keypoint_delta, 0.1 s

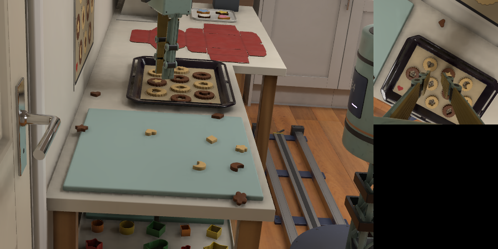R -23 533 1664, -1 100 0, -39 0 92, 39. Camera 1399, 3 39 92, 100 -7 0

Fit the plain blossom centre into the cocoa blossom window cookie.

R524499447505499501500500499
